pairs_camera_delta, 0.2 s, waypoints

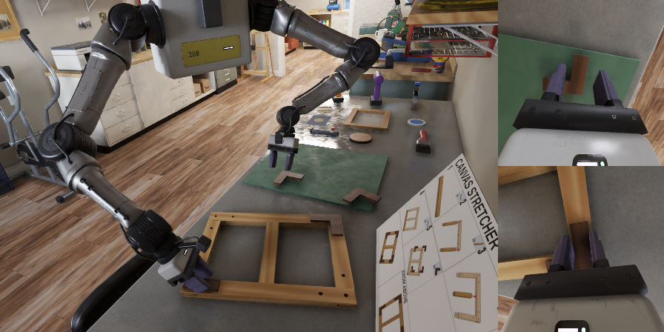R -109 267 718, 62 72 32, -14 50 -86, 29. L 111 -1 1080, -13 98 12, -88 -17 45, 48. Camera 615, -8 -87 -49

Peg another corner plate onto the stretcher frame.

R: position x=+0 y=-1 z=+0 grip=+14 | L: position x=-1 y=-1 z=+0
